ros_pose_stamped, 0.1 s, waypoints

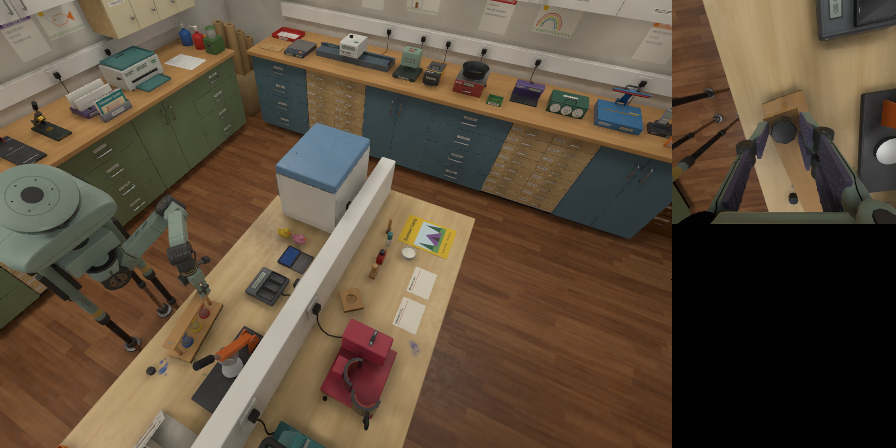R 615 120 162, 0 0 -100, 99 -15 0, 38. Base. Camera 1410 -208 1384, -30 56 -77, 88 48 1
pose: {position: {x: 0.6150, y: 0.1202, z: 0.1624}, orientation: {x: -0.757, y: -0.653, z: 0.002, w: 0.001}}
gripper: {position: 0.0381}
base: {forward: 0.0000, left: 0.0000, turn_left: 0.000}

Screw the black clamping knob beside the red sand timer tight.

pose: {position: {x: 0.6152, y: 0.1206, z: 0.1626}, orientation: {x: -0.551, y: -0.834, z: 0.001, w: 0.000}}
gripper: {position: 0.0391}
base: {forward: 0.0000, left: 0.0002, turn_left: 0.000}
